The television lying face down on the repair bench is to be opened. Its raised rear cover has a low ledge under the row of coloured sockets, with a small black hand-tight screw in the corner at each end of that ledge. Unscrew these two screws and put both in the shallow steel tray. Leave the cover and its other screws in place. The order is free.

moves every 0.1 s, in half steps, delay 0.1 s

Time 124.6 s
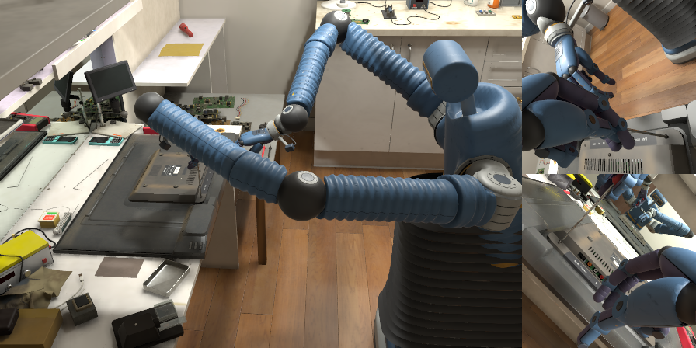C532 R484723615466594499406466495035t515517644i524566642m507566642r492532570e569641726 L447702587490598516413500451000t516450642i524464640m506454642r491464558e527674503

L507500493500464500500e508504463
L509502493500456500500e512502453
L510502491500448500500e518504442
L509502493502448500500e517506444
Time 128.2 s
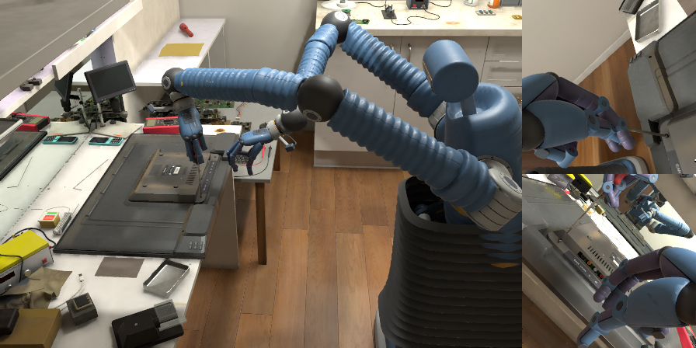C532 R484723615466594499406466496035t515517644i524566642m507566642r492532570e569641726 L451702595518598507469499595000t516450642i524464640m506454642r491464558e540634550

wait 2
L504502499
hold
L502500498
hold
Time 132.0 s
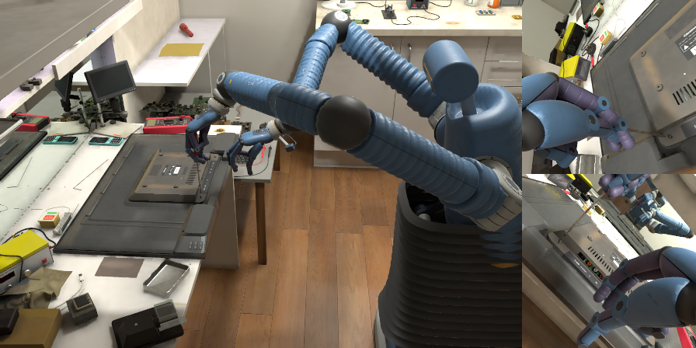C532 R484723615466594499406466495035t515517644i524566642m507566642r492532570e569641726 L458698589501598480600499501000t516449642i524464640m506454642r491464558e549629496

L500500478502598498500e501566397
L497500479502596498500e495578408
L493502483502592498500e488586425
L488498484502588498500e481590444
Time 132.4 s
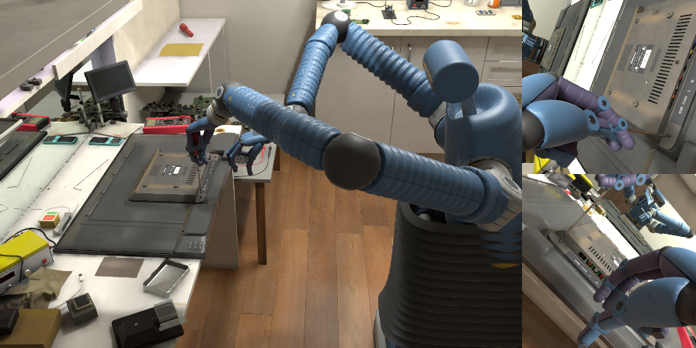C532 R484723615466594499406466495035t515517644i524566642m507566642r492532570e569641726 L456699585488598484578499437000t516449642i524464640m506454642r491464558e550642476

L488500486502584498500e474592463
L488500490502582498500e469590481
L487500494502584498500e461588502
L487502496503586496500e456588519
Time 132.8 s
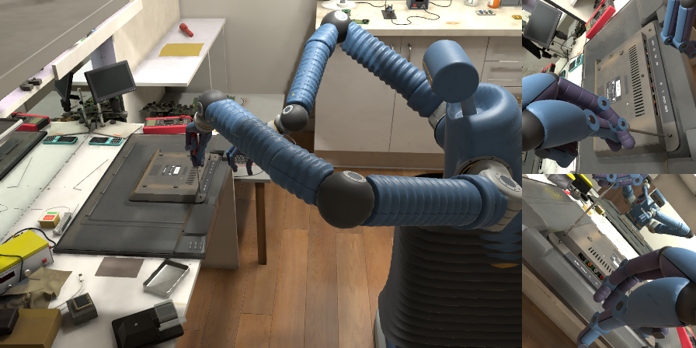C532 R484723615466594499406465495035t515517644i524566642m507566642r492532570e569641726 L453698583481598494528499404000t516449642i524464640m506454642r491464558e545659470

L486504500501590496500e450578542
L483500503500594498500e447566564
L485496506500598500500e443550588
L486502510500600498500e444544606
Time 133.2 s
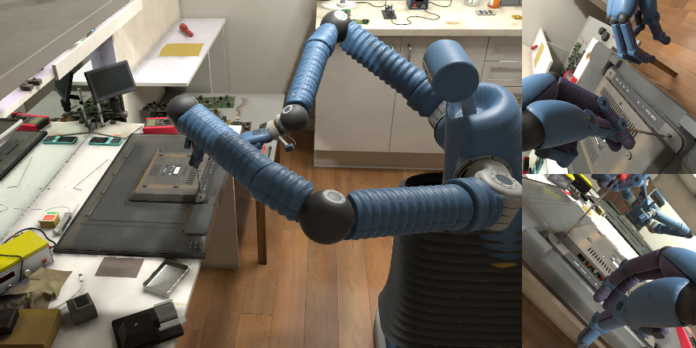C532 R484723615466594499406466495035t515517644i524566642m507566642r492532570e569641726 L450699584481598507463499407000t516449642i524464640m506454642r491464558e536672480

L486500514498600498500e449526623
L489498516498600500500e458502633
L495498515498590500500e464496630
L500498510498556498500e477500591
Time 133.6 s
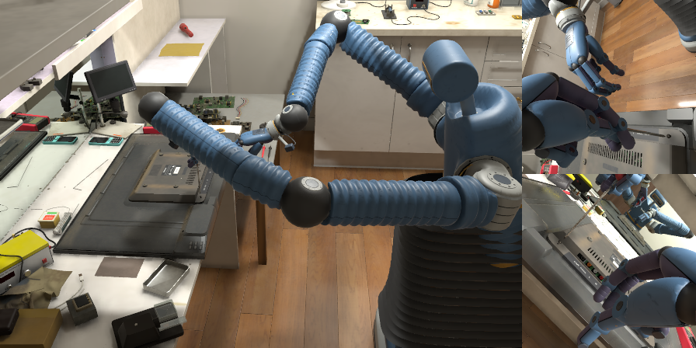C532 R484723615466594499406466495035t515517644i524566642m507566642r492532570e569641726 L447699587490598518412500452000t516449642i524464640m506454642r491464558e528673502

L501498504
hold
R503496496
L502496500498500500500
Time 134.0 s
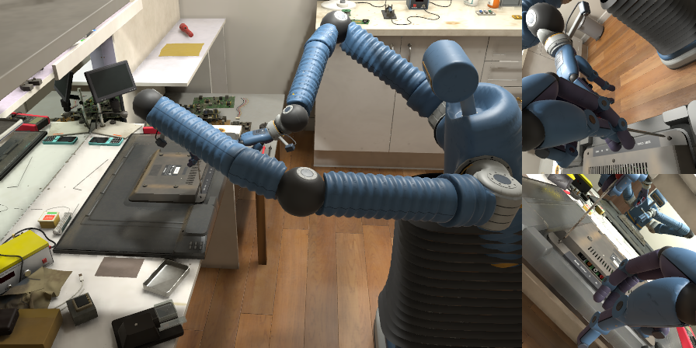C532 R485723615466594499406466496035t515517644i524566642m507566642r492532570e569641726 L447699587492598518408500461000t516449642i524464640m506454642r491464558e527673506

R500498500
Lt500477492
R502496500
hold
L502498500
L500500500
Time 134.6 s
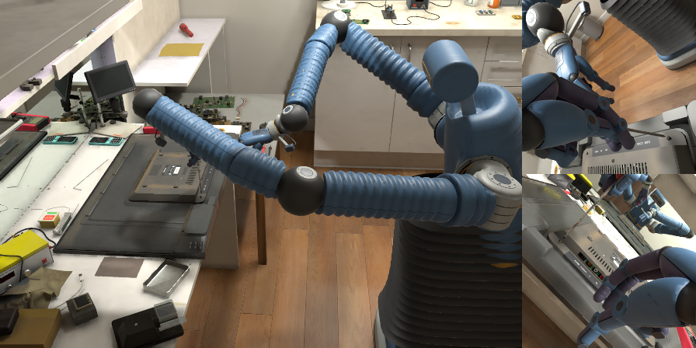C532 R484723615466594499406466495035t515517644i524566642m507566642r492532570e569641726 L447699587492598518408500461000t516450642i524464640m506454642r491464558e527673507

L500500500498500502500
hold
hold
L502498498
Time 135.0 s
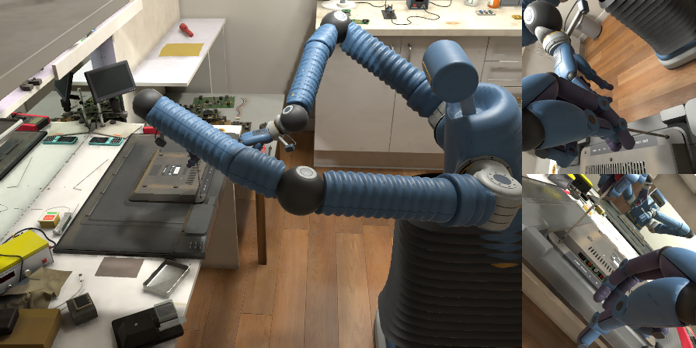C532 R484723615466594499406466495035t515517644i524566642m507566642r492532570e569641726 L447700587492598517408499461000t516450642i524464640m506454642r491464558e527673507

L502500500
L502502500
L504502501
L504502499
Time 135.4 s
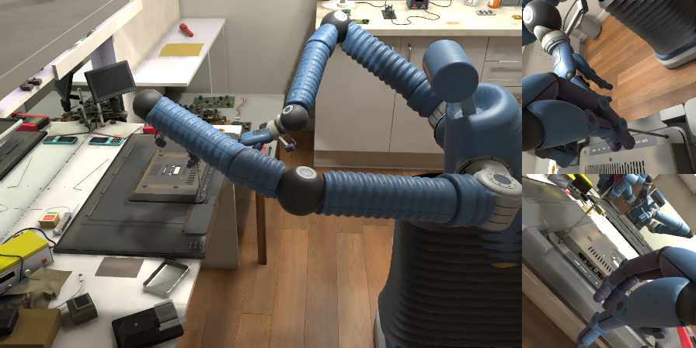C532 R484723615466594499406466495035t515517644i524566642m507566642r492532570e569641726 L447701587492598517408499461000t516450642i524464640m506454642r491464558e527674507

L502500498500498500500
L502500498500488500500
L505500497500476500500
L507500493502464500500e507508461
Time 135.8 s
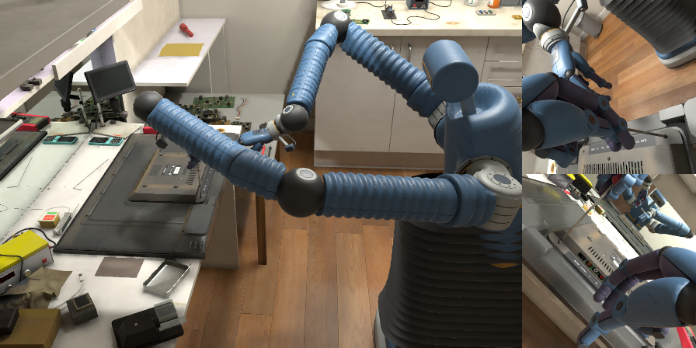C532 R484723615466594499406466495035t515517644i524566642m507566642r492532570e569641726 L447701587491598516410499456000t516450642i524464640m506454642r491464558e527674504

L508500491502456500500e510504451
L510502491500448500500e515500444
L509502493500448500500
L507502495500464500500
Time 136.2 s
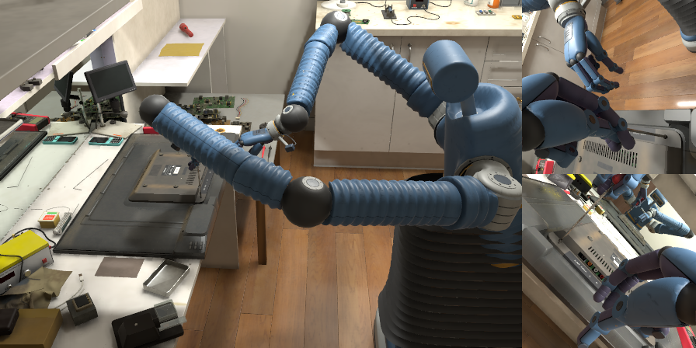C532 R484723615466594499406466495035t515517644i524566642m507566642r492532570e569641726 L448701586487598512429499429000t516450642i524464640m506454642r491464558e531673491

hold
hold
L502502502
hold
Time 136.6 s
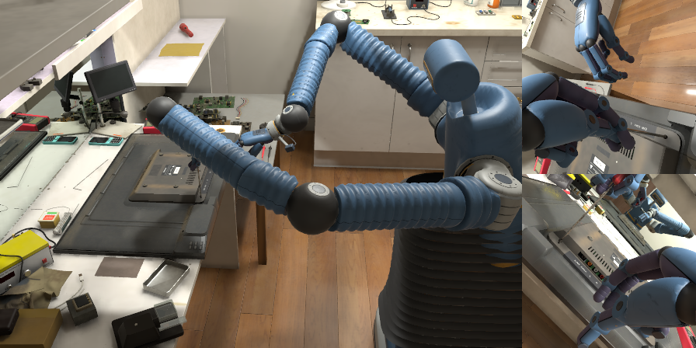C532 R484723615466594499406466495035t515517644i524566642m507566642r492532570e569641726 L448702585485598511437500422000t516450642i524464640m506454642r491464558e532673489

hold
L502500500
L500500502
L498500502
hold
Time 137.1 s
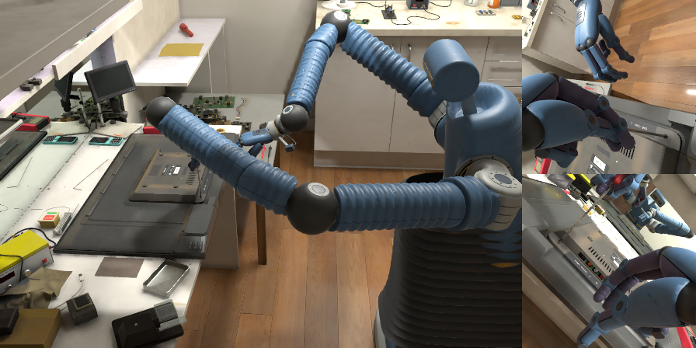C532 R484723615466594499406466495035t515517644i524566642m507566642r492532570e569641726 L448702585486598511437500422000t516450642i524464640m506454642r491464558e532673489

L500500502
L500500502
hold
hold
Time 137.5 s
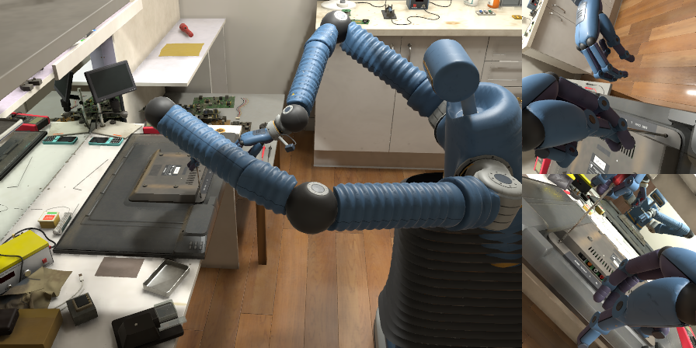C532 R484723615466594499406466495035t515517644i524566642m507566642r492532570e569641726 L448702585486598511437500422000t516450642i524464640m506454642r491464558e531673490

hold
L500500500
L498500502
L498500502
L498500502
hold
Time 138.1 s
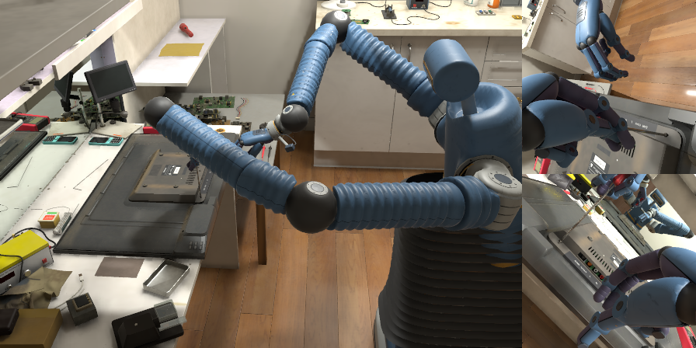C532 R484723615466594499406466495035t515517644i524566642m507566642r492532570e569641726 L447702585486598511437500422000t516450642i524464640m506454642r491464558e531673491

hold
L500500500
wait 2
L504500501
L508500499m498523487
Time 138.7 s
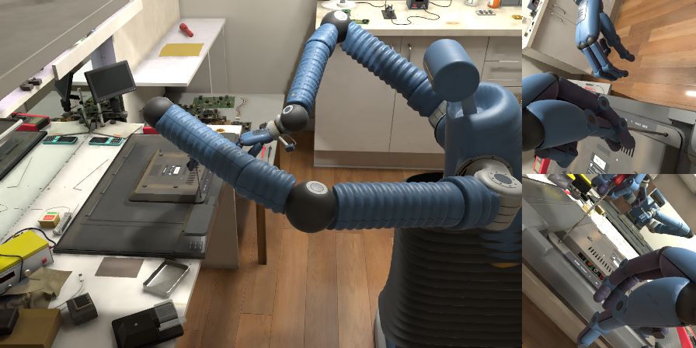C532 R484723615466594499406466495035t515517644i524566642m507566642r492532570e569641726 L447702585487598511437500422000t516450642i524464640m506454642r491464558e531673491

L510498500
L508498499
L506494501
L504492501
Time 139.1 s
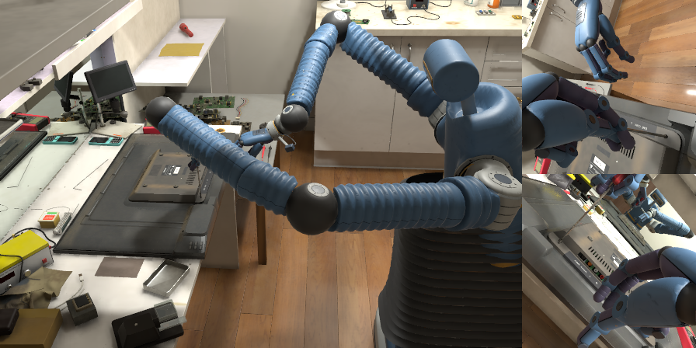C532 R484723615466594499406466495035t515517644i524566642m507566642r492532570e569641726 L448701585485598511437500422000t516450642i524464640m506454642r491464558e532674489

L504486501
L504482499500494500500
L511484498498460500500e515484468
L517492495498424500500e533474435
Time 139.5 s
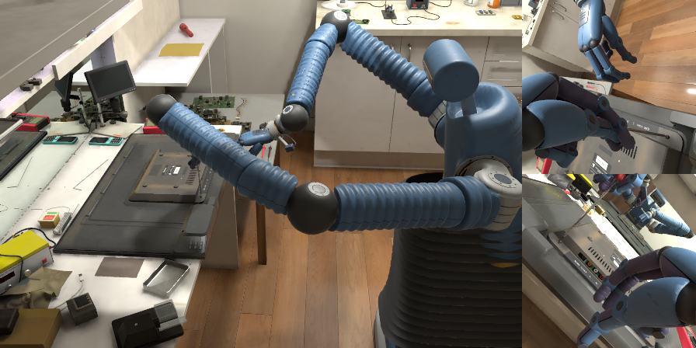C532 R484723615466594499406466495035t515517644i524566642m507566642r492532570e569641726 L449699585484598509446499416000t516450642i524464640m506454642r491464558e533671486

L521494493500404502500e543466422
L521492495502402502500e545454435
R502498500 L522496502502406500500e544438457
L519498505502410500500
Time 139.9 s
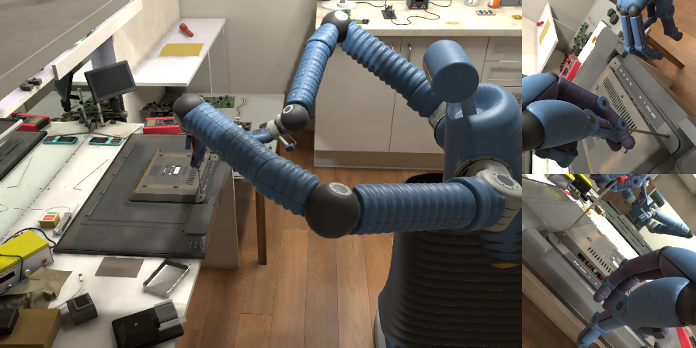C532 R485723615466594499406466495035t515517644i524566642m507566642r492532570e569641726 L453699583483598496511498401000t516450642i524464640m506454642r491464558e543661472

L519496509500414502500
R502496502 L517496509500416502500e529416519
L516496513500416502500e524412538
L514494514500414502500e519414556
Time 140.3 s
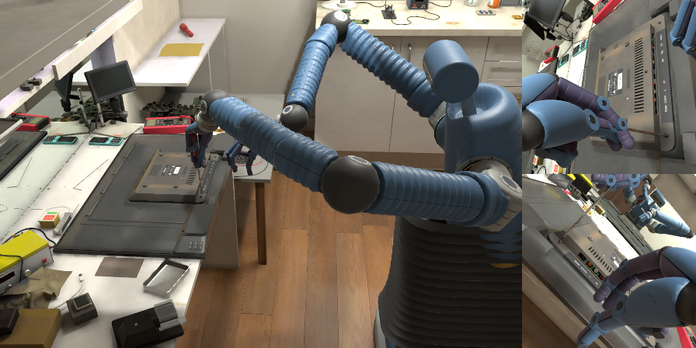C532 R484723615466594499406466495035t515517644i524566642m507566642r492532570e569641726 L456700584488598487566498425000t516450642i524464640m506454642r491464558e551643474

L512496516500414500500e510422573
L509498518500408500500e500436587
L507496519498402502500e483464592
R502498500 L505496521498400502500e474476605
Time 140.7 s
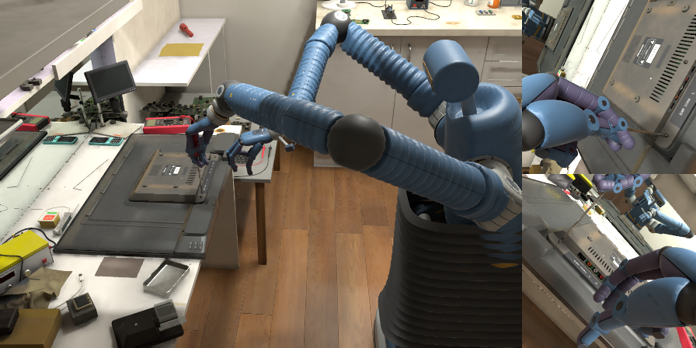C532 R484723615466594499406466495035t515517644i524566642m507566642r492532570e569641726 L458699587498598482598498481000t516450642i524464640m506454642r491464558e552629490

L501498520498400500500e474478617
R502496498 L497494518498400500500e475482626
L497496518498406500500e474496619
L498498512496440499500
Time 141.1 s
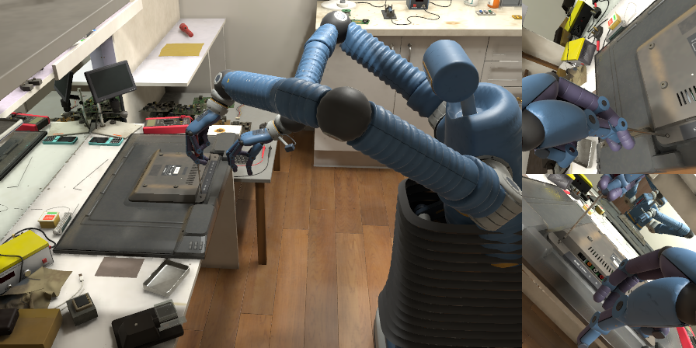C532 R484723615466594499406466495035t515517644i524566642m507566642r492532570e569641726 L458699591510598486588498548000t516450642i524464640m506454642r491464558e548624511

hold
L502494498498496500500
R503494496500500500500
hold
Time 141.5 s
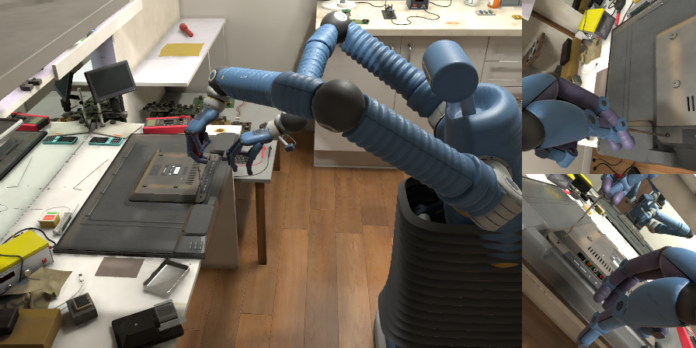C532 R484723615466594499406466496035t515517644i524566642m507566642r492532570e569641726 L458699592512598485582499557000t516450642i524464640m506454642r491464558e547624516

hold
R500498500
hold
L502496498
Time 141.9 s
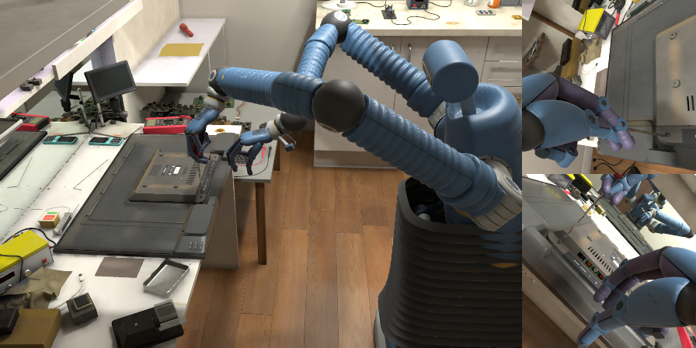C532 R484723615466594498406466496035t515517644i524566642m507566642r492532570e569641726 L458700592512598485582499557000t516450642i524464640m506454642r491464558e547624516

hold
L500498498
R502498498 L498498498498500502500
hold
L502498498500500500500
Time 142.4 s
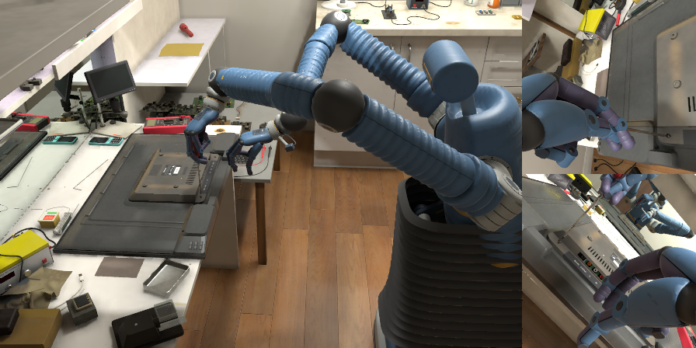C532 R484723615466594498406466495035t515517644i524566642m507566642r492532570e569641726 L457700592511598484582500557000t516450642i524464640m506454642r491464558e547624516

hold
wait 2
L500496498
hold
hold
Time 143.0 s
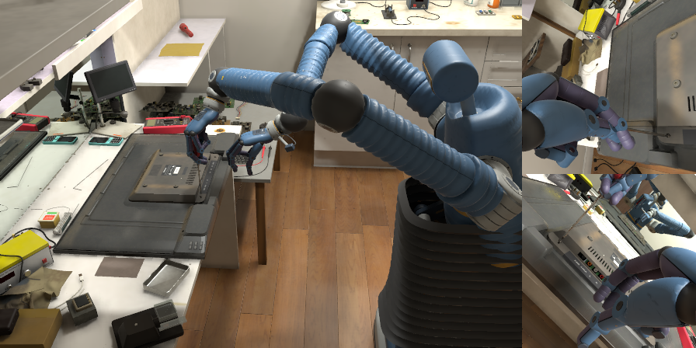C532 R484723615466594498406466496035t515517644i524566642m507566642r492532570e569641726 L457700592512598485582499557000t516450642i524464640m506454642r491464558e547625516

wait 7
L504498501
L504500501
L502502498
L502502498t501476493m498523486
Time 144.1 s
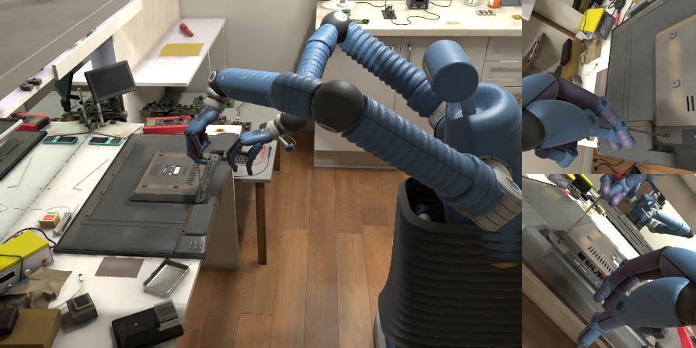C532 R484723615466594498406466496035t515517644i524566642m507566642r492532570e569641726 L457701592512598485582499557000t516450642i524464640m506454642r491464558e547625516

L502502498
L502500498500502500500
L503502496500512500500t500480492m498524485
L505502495500524500500
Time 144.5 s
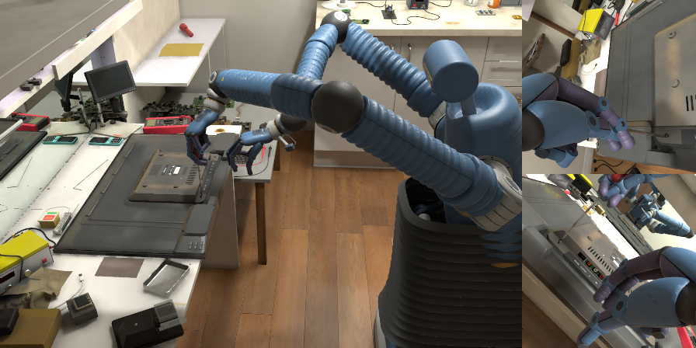C532 R484723615466594498406466496035t515517644i524566642m507566642r492532570e569641726 L457701592511598484584500554000t517448643i524464640m506454642r491464558e547625515

L506502491502536500500e502506464
L506504489502544500500t501477492m498522486
L506504487500552500500
L506504489500552500500
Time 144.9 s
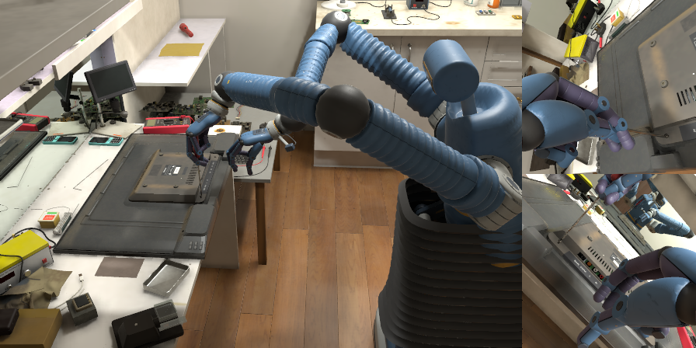C532 R485723615466594498406466496035t515517644i524566642m507566642r492532570e569641726 L458701590505598481596500527000t516450643i523464639m506455642r491464558e549625505

L503504492502536500500
Le496512487
hold
hold
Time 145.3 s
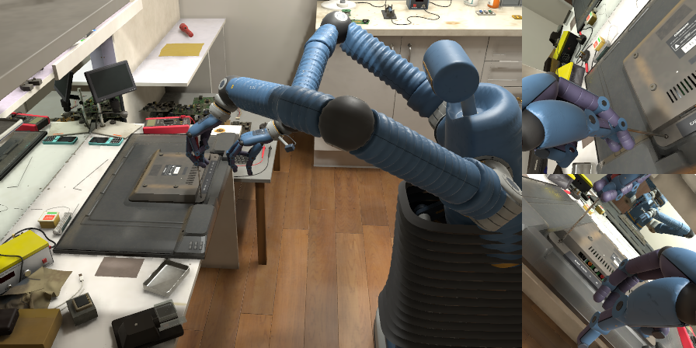C532 R484723615466594499406466496035t515517644i524566642m507566642r492532570e569642726 L458702589502598481599500512000t517450642i523464639m506455642r491464558e550627500

hold
L502504490500542498500
L503506482500584498500e499550409
L500506474500600498500e499566394
